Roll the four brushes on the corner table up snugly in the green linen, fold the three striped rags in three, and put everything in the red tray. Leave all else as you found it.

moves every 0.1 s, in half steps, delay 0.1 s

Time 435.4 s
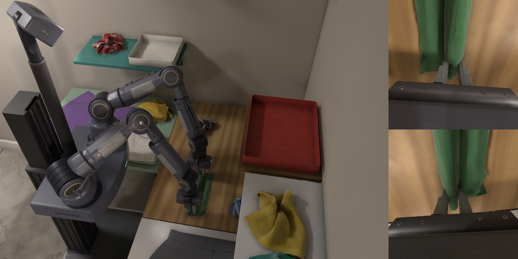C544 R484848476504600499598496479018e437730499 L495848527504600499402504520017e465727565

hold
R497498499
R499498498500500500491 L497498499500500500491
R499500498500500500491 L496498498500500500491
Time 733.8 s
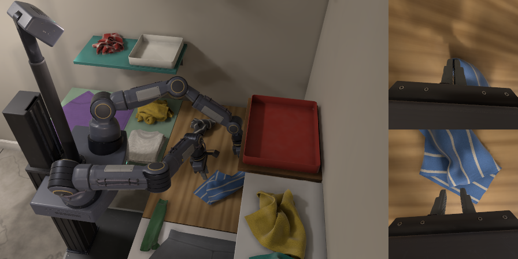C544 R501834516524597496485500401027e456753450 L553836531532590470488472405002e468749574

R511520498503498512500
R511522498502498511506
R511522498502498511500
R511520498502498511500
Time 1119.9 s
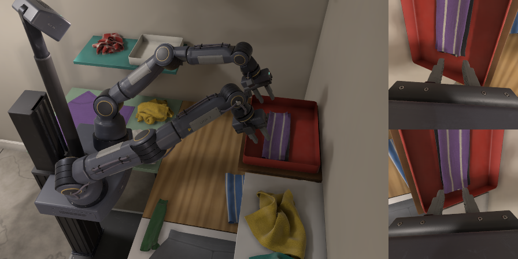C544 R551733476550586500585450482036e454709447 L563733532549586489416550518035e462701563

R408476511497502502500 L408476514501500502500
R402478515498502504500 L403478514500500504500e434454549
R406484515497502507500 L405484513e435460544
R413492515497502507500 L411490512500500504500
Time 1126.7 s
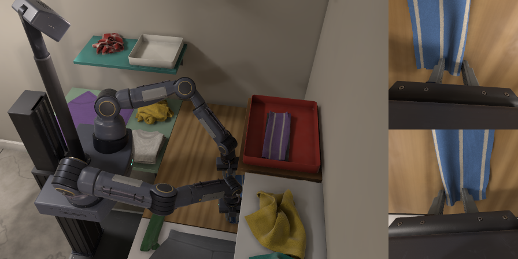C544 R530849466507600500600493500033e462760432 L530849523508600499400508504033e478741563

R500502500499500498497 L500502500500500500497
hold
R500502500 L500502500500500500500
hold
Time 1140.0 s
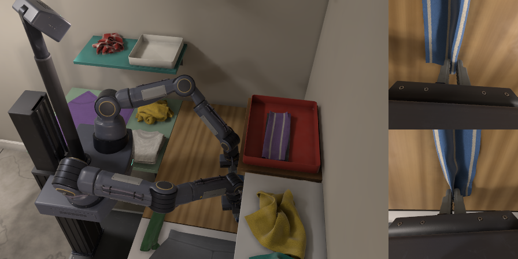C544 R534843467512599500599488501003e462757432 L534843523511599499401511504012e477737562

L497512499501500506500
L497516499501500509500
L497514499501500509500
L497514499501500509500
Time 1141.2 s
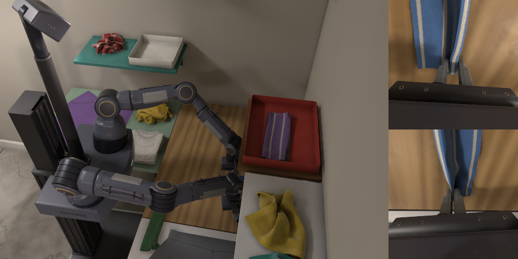C544 R534843467512599500599488501003e462757432 L533848523501600500400501504018e478745560

hold
L496502500
L493502500
L491502501
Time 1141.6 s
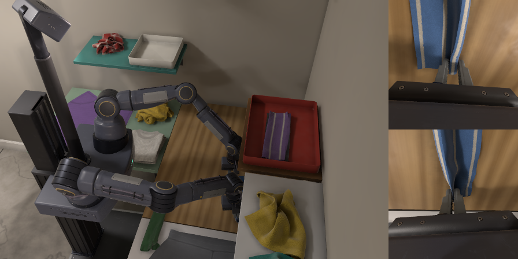C544 R534843467512599500599488501003e462757432 L533848523500600500400500504018e479746559

L489502502
L489502502
L489502502
L489502502
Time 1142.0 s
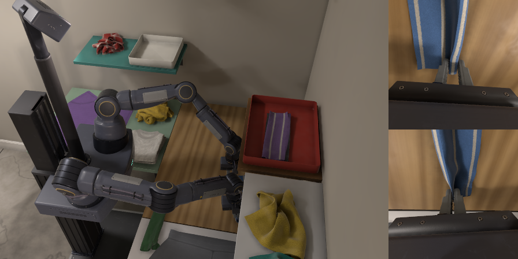C544 R534843467512599500599488501003e462757432 L532848523500600500400500504018e478745560

L488502500
hold
L491502501
L491502501
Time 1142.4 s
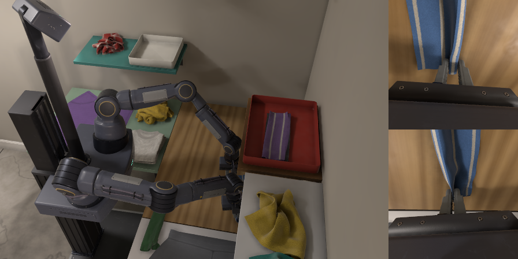C544 R534843467512599500599488501003e462757432 L531848523500600500400500504018e478744561

hold
hold
hold
L493498500501500502506
L491494501500500504512
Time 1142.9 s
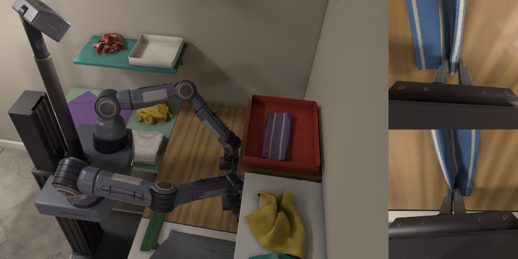C544 R534843467512599500599488501003e462757432 L530848524500600500400500504018e478743561

L491492501501500506500
L493490500500500504504
L490488499499500503500
L489486502499500503500
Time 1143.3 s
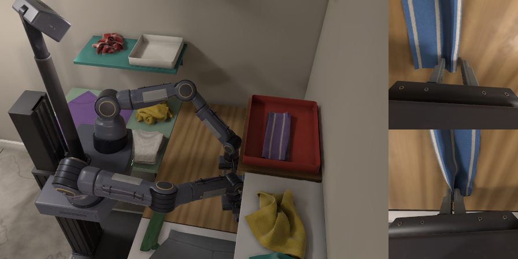C544 R534843467512599500599488501003e462757432 L529847523497600500400497504032e478743561

L488486500
L490488499501500502500
L490492499501500502500
L488498500501500502503
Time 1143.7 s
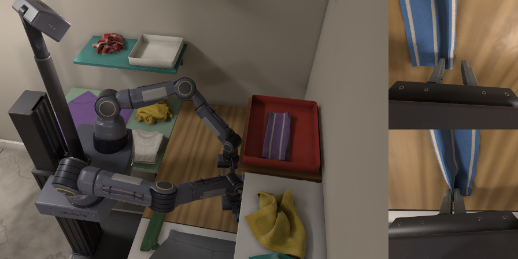C544 R534843467512599500599488501003e462757432 L527844524495600500400495504032e478741562

L487500501500500500500
L489502502
L491504501
L493506500
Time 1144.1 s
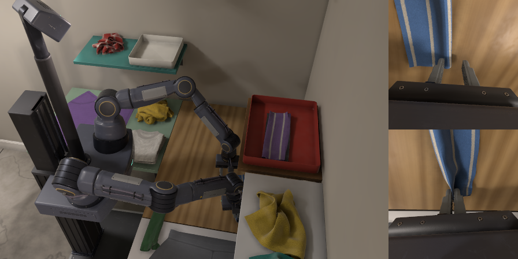C544 R534843467512599500599488501003e462757432 L525845524495600500400495504035e477740562

L495506499
L495506499
L495506499
L493508500
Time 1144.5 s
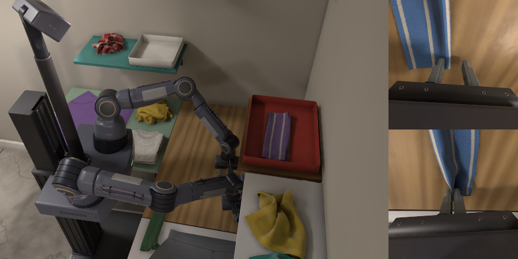C544 R534843467512599500599488501003e462757432 L524847524495600500400495504035e478740562

L494508501
L494508501
hold
hold
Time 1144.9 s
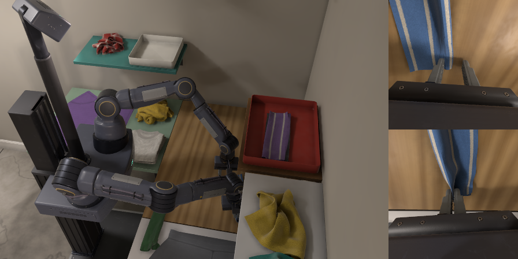C544 R534843467512599500599488501003e462757432 L524848524496600500400496504035e478741562

L496500500499500498500
L496494500500500496500
L498490501501500495500
L500488500500500493503
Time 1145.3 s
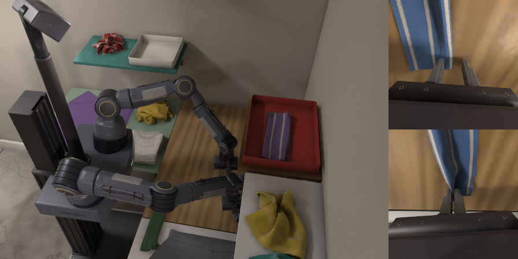C544 R534843467511599500599489501003e462757432 L524847524498600500400498504035e477739563

L506490499499500494500
L513492499499500494506
L515496498500500496500
L515498498501500495503
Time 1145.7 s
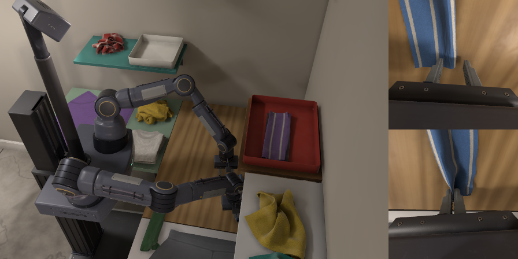C544 R534843467512599500599488501003e462757432 L526846524502600500400502504041e477737563

L515496498500500493500
L513496499
L507496500500500496500
hold
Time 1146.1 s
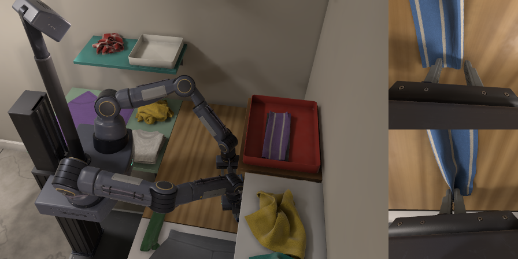C544 R534843467512599500599488501003e462757432 L529845524506600500400506504043e477737562

L498498501500500500500
hold
hold
L495504496500492500500
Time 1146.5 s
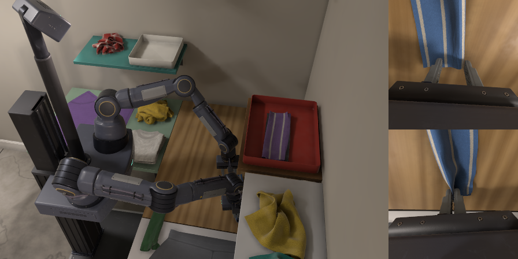C544 R534843467512599500599488501003e462757432 L529845524506600500400506504043e477738562

L493508492500486500500
L494510494500490500500
L496508498
L497508499
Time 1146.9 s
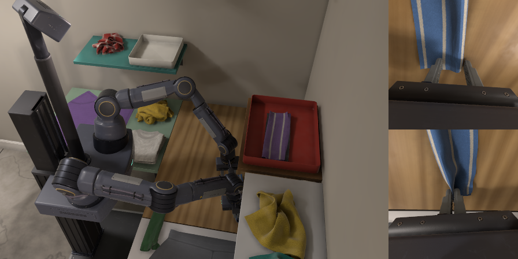C544 R534843467512599500599488501003e462757432 L528847523506600500400506497043e478738561

L497508499
hold
L497502499500500500497
L499502498
L500500500
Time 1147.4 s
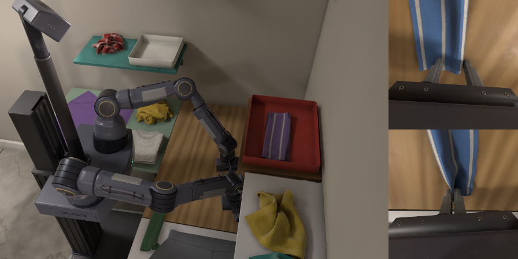C544 R534843467512599500599488501003e462757432 L528849523506600500400506497043e478739561

L502500499501500497494
L500502500501500497492
L500500500
L500500500500500500497
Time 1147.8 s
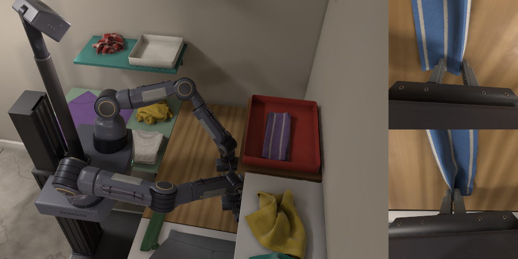C544 R534843467512599500599488501003e462757432 L529849523508600500400508497032e478739560

L500502500
L500502500500500500497
L502500499
L500500500499500498497
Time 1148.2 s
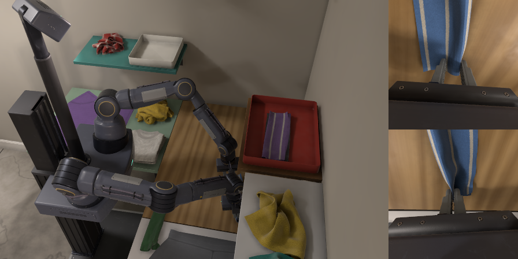C544 R534843467512599500599488501003e462757432 L530849523508600500400508497027e478739560

L501502502e502510503
L501502502499500498497e501512506
L503500501
L500500500502500499497
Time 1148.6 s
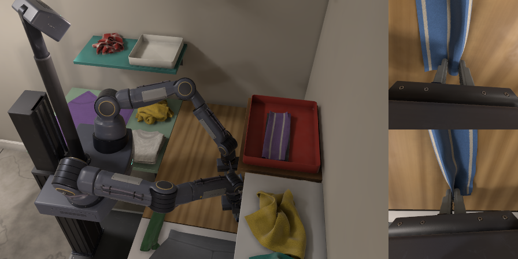C544 R534843467512599500599488501003e462757432 L530849523509600500400509497021e478740561

L503502501501500497500
hold
hold
hold
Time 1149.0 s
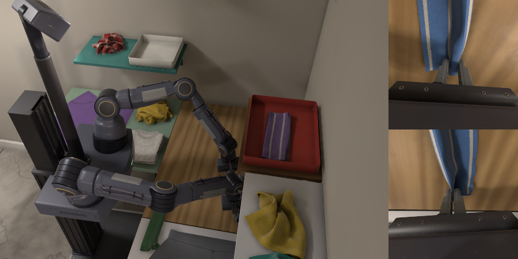C544 R534843467512599500599488501003e462757432 L531849523511599500401511497018e478740561

L501500502500500500497
L503500501502500499495
hold
L500500500499500498496
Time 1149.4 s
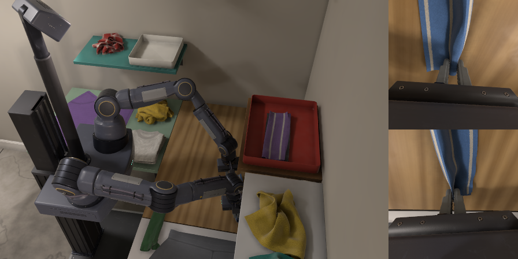C544 R534843467512599500599488501003e462757432 L531848523511599501401511498014e478740560

L501500502
L501498502500500500495
L503498501
L502498499502500499492
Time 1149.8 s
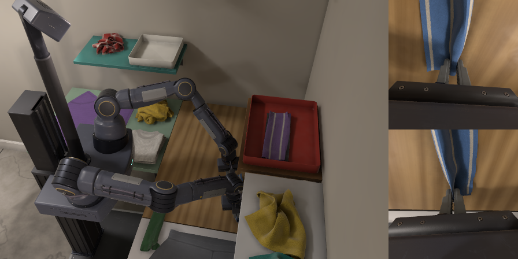C544 R534843467512599500599488501003e462757432 L532848523511599500401511498013e478740561

L502498499
L502498499500500500495
hold
hold
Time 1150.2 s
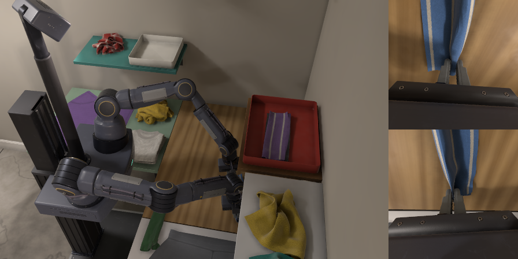C544 R534843467512599500599488501003e462757432 L533848523511599500401511497011e478740560

L498498501
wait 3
L500490500
L500484500
L499480498
L499480498
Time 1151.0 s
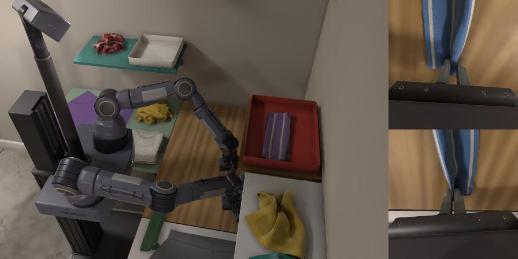C544 R534843467512599500599488501003e462757432 L533847523511599500401511497012e478739560

L500480500
L498482501
L498488501
hold
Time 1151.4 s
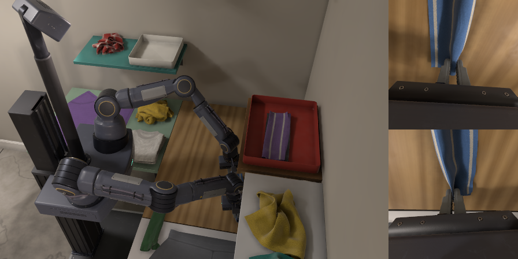C544 R534843467512599500599488501003e462757432 L533843523511599500401511497012e477736561

hold
hold
R493486500499500498505 L493486500501500497505
R488472500500500496500 L488474500499500494500
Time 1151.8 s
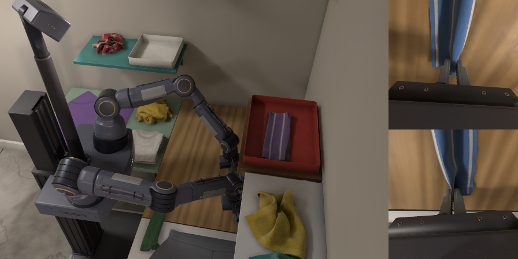C544 R534842467512599500599488501003e462757432 L533842523511599500401511497012e477736561

R484464500500498493500 L485464502500502493500
R480464502501498495500 L481462504501502495500
R477462505500500496500 L479460504500502496505
R473460505500502496500e493468476 L475462506500502496500
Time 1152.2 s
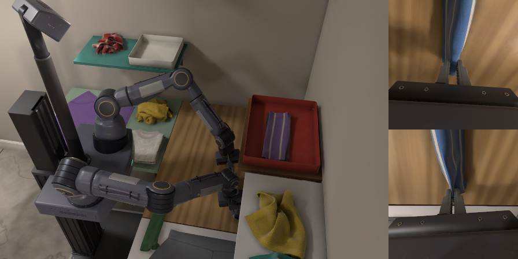C544 R531835467516599500599484502004e461750426 L530835523516599500401516499013e475728563

R467460508500502496500e490466476 L470462509500500496500
R466462509500500496500e490464480 L468462510500500496500
R467464511500500496500e489466481 L470464511500502496500
R472470508501502497500 L473470509501502497500
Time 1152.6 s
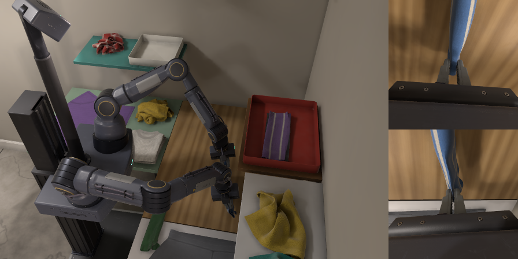C544 R524827469519598500598481501004e459741421 L524827525519598500402519499013e471718565

R483480506501502497500 L484480505501500497500
hold
hold
hold
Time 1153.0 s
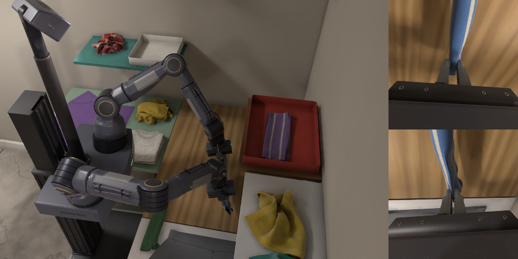C544 R522824470521598500598479500004e457737419 L522824526521598500402521500013e468713566

L497498499
hold
hold
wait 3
R486484504 L489484505499502498500
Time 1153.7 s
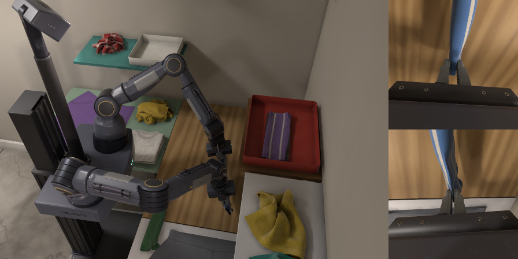C544 R522824470521598500598479500004e458737419 L522824526521598500402521500013e468713566

R475470508501502497500 L478470511501504497500
R465458512500504496500 L469458514501504497500e476468522
R462454514501504497500 L466454514
R461450517501504497500 L467452515499504498500
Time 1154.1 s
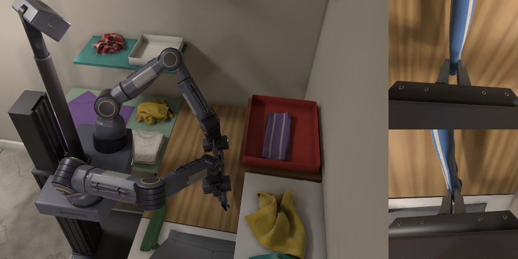C544 R516818472523597499597477498004e456732418 L517818528523597500403523502013e465708569

R461448517 L469450514
R463446516499504498500e486466497 L472446515501504497500
R466444514 L476444515
R472442512499504498500 L482442513501504497500
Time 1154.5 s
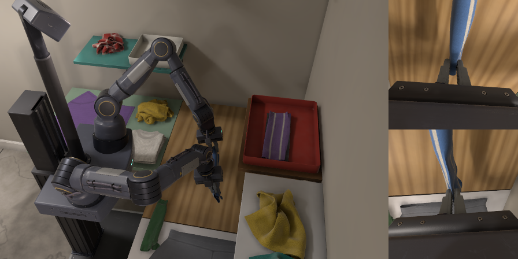C544 R509807475524597499597476495004e452723416 L511807532524597499403524504013e457699574

R475438513501504497500 L486438511499504498500
R476432515501504497500 L488432512499506498500
R478430513499504498500 L488430512
R481428511499506498500e483468503 L491428512501504497500
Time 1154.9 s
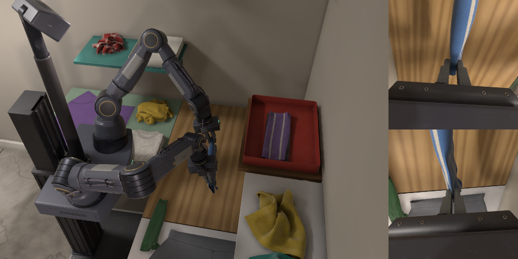C544 R504793478526597498596474493004e448714417 L509793534526597498404526508013e447691578

R482426513501506497500 L493424511501506497500
R486426511 L495424510501506497500
R492426510499504498500 L496426509501504497500
R498426508500504496500 L501426509500504496500
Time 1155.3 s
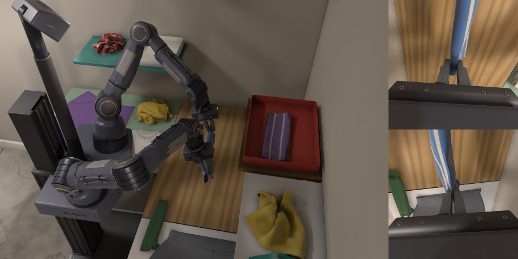C544 R501778481527596497596473490004e444706418 L507777537527596497405528511013e437685580

R502426508499504491500e486474508 L504428507499504494500
R504424507499504491500 L507426508498502492500
R506426506499504491500 L510424505499502491500
R509424506498504492500 L515424505499504491500
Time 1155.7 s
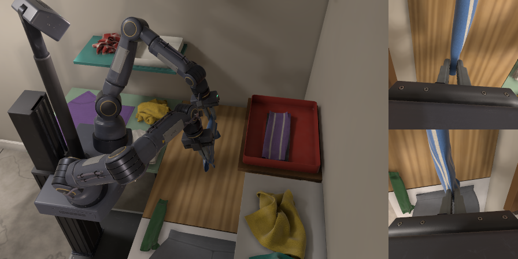C544 R502762483532595496594468487004e441700420 L509762539532595495406532513013e429680581

R510424505498504492500 L516424504499504491500
R512426504499504491500e490484515 L519426505499502491500
R512432504499502491500e492488514 L521430504499504491500
R513434502498502489500e493488516 L523434500498504492500
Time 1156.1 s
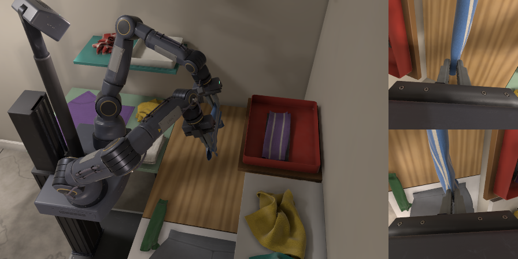C544 R504746484537593494591462485004e438694423 L513746540538592494409538515013e424678581

R514438501498504489500 L522440498498502492500
R520440498500504488500 L526440496498502489500
R524440497499500487500 L527440495499502487500
R529442494501500486500 L534442494498502485500
